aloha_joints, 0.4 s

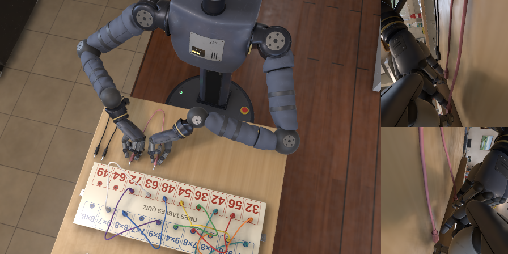R joints 25 50 -29 124 57 -48 -60, 535 -152 21, 80 4 -60, -1 100 5, 9, tips 15 30 124, 15 64 126, 6 43 74, -10 40 66, -22 39 60. L joints 65 26 -81 119 17 -57 -5, 527 -59 32, 82 0 -57, -3 100 -5, 0, tips 14 -35 124, 16 -58 126, 6 -44 66, -10 -42 58, -22 -41 53. Torso joints 645. Base. Camera 842 189 1291, -35 -13 -93, -31 95 -1
[1.141, 0.460, -1.406, 2.071, 0.301, -0.996, -0.086, 0.00, 0.014, -0.035, 0.124, 0.016, -0.058, 0.126, 0.006, -0.044, 0.066, -0.010, -0.042, 0.058, -0.022, -0.041, 0.053, 0.442, 0.866, -0.514, 2.172, 0.990, -0.833, -1.045, 0.09, 0.015, 0.030, 0.124, 0.015, 0.064, 0.126, 0.006, 0.043, 0.074, -0.010, 0.040, 0.066, -0.022, 0.039, 0.060, 0.645, 0.000, 0.000, 0.000]

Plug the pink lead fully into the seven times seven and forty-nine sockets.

[1.141, 0.459, -1.407, 2.069, 0.301, -0.995, -0.087, 0.00, 0.015, -0.042, 0.122, 0.017, -0.050, 0.124, 0.006, -0.044, 0.066, -0.010, -0.042, 0.058, -0.021, -0.040, 0.053, 0.389, 0.857, -0.517, 2.173, 0.916, -0.784, -1.040, 0.09, 0.015, 0.029, 0.124, 0.015, 0.064, 0.125, 0.006, 0.043, 0.074, -0.010, 0.040, 0.066, -0.021, 0.039, 0.060, 0.645, 0.000, 0.000, 0.000]
